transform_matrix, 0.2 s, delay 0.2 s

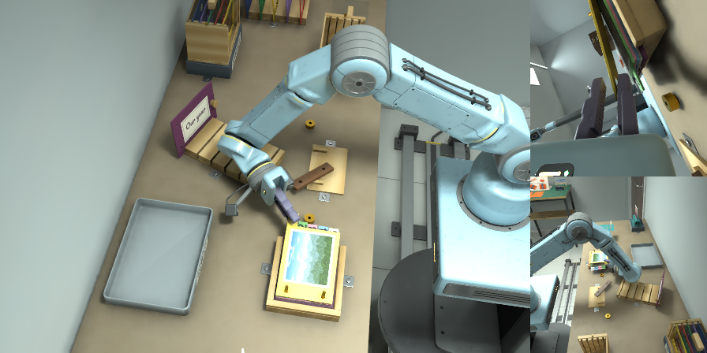R 490 176 856, -65 72 -25, 6 -28 -96, 15. Camera 474 866 1859, 7 -62 -78, -99 -14 3
matrix: 0.756 0.055 -0.652 0.490 0.639 -0.278 0.717 0.176 -0.142 -0.959 -0.245 0.856; gripper: 0.015

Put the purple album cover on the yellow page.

matrix: 0.771 0.163 -0.615 0.491 0.625 -0.378 0.683 0.138 -0.121 -0.911 -0.394 0.882
